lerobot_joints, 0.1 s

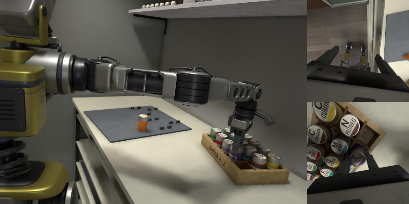R joints 83 130 -93 75 -84 83 77, 23 -711 87, 0 0 -100, -74 67 0, 42. L joints 117 20 -91 92 -64 97 -106, 402 37 272, 0 0 -100, 0 -100 0, 110. Torso joints 392. Base. Camera -685 -275 444, 95 -16 -27, -14 -99 10
{"right_j1.pos": 83.4, "right_j2.pos": 129.8, "right_j3.pos": -92.7, "right_j4.pos": 75.1, "right_j5.pos": -83.8, "right_j6.pos": 83.4, "right_j7.pos": 77.1, "right_grip.pos": 38, "left_j1.pos": 117.1, "left_j2.pos": 20.1, "left_j3.pos": -90.9, "left_j4.pos": 92.5, "left_j5.pos": -64.1, "left_j6.pos": 97.0, "left_j7.pos": -106.2, "left_grip.pos": 100, "t1.pos": 392.5, "forward.pos": 0.0, "left.pos": 0.0, "turn_left.pos": 0.0}

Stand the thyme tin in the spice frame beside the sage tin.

{"right_j1.pos": 85.4, "right_j2.pos": 129.7, "right_j3.pos": -94.5, "right_j4.pos": 75.1, "right_j5.pos": -85.1, "right_j6.pos": 82.9, "right_j7.pos": 77.2, "right_grip.pos": 33, "left_j1.pos": 117.1, "left_j2.pos": 20.1, "left_j3.pos": -90.9, "left_j4.pos": 92.5, "left_j5.pos": -64.1, "left_j6.pos": 97.0, "left_j7.pos": -106.2, "left_grip.pos": 100, "t1.pos": 392.5, "forward.pos": 0.0, "left.pos": 0.0, "turn_left.pos": 0.0}
